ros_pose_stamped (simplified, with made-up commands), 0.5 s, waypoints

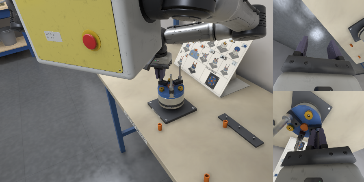R 354 -20 173, 1 0 -100, -4 100 0, 9. L 348 261 229, 0 0 -100, -1 -100 0, 60. Base. Camera -427 -365 698, 70 43 -58, 45 -88 -11
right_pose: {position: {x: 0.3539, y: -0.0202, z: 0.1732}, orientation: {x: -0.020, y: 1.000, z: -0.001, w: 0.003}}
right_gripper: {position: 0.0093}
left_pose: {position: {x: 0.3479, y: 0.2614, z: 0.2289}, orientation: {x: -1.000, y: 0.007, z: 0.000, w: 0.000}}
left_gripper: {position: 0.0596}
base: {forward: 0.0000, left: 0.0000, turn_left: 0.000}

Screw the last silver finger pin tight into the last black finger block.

right_pose: {position: {x: 0.3529, y: -0.0203, z: 0.1721}, orientation: {x: 0.496, y: 0.869, z: -0.002, w: 0.002}}
right_gripper: {position: 0.0004}
left_pose: {position: {x: 0.3478, y: 0.2613, z: 0.2289}, orientation: {x: -1.000, y: 0.007, z: 0.000, w: 0.000}}
base: {forward: 0.0001, left: 0.0001, turn_left: 0.000}
